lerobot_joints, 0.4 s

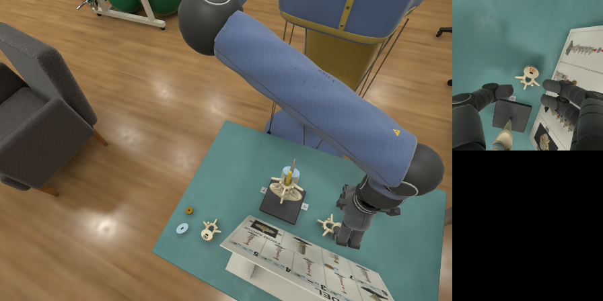R joints 89 -13 -109 80 -72 2 162, 639 325 112, -1 -1 -100, 94 35 -1, 49, tips 0 -36 160, 15 35 161, -15 35 161. Torso joints 744. Base. Camera 927 216 871, -34 -36 -87, -57 81 -11
{"j1.pos": 88.9, "j2.pos": -12.6, "j3.pos": -108.9, "j4.pos": 79.7, "j5.pos": -71.9, "j6.pos": 2.5, "j7.pos": 162.1, "grip.pos": 32, "thumb_x.pos": 0.0, "thumb_y.pos": -36.5, "thumb_z.pos": 159.9, "index_x.pos": 15.2, "index_y.pos": 34.8, "index_z.pos": 161.4, "middle_x.pos": -15.2, "middle_y.pos": 34.7, "middle_z.pos": 160.7, "t1.pos": 744.1, "forward.pos": 0.0, "left.pos": 0.0, "turn_left.pos": 0.0}

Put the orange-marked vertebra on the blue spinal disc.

{"j1.pos": 84.5, "j2.pos": -15.4, "j3.pos": -111.2, "j4.pos": 73.0, "j5.pos": -70.1, "j6.pos": 0.6, "j7.pos": 165.7, "grip.pos": 32, "thumb_x.pos": 0.0, "thumb_y.pos": -37.0, "thumb_z.pos": 159.7, "index_x.pos": 15.2, "index_y.pos": 34.9, "index_z.pos": 161.3, "middle_x.pos": -15.2, "middle_y.pos": 35.0, "middle_z.pos": 160.8, "t1.pos": 751.7, "forward.pos": 0.0, "left.pos": 0.0, "turn_left.pos": 0.0}
